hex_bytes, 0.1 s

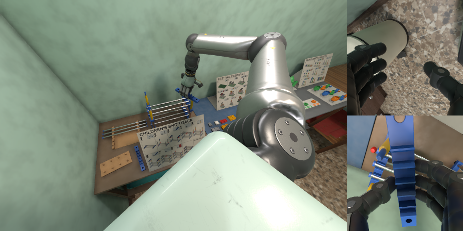R 91 521 597, -2 100 0, -66 -1 -75, 20, tips 0 -19 144, 23 19 146, 0 19 146, -23 19 146. L -77 1092 -469, 2 91 -41, 25 39 88, 50, tips 0 34 145, 23 -33 147, 0 -33 147, -23 -33 147. Base. Head -41 52. Camera 1616, 0 78 62, 100 0 0

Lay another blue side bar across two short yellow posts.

77B747787809807997F588008008008008008008008008008008008008008008008008008009A9800800800800800800800800800800800800800800800800800
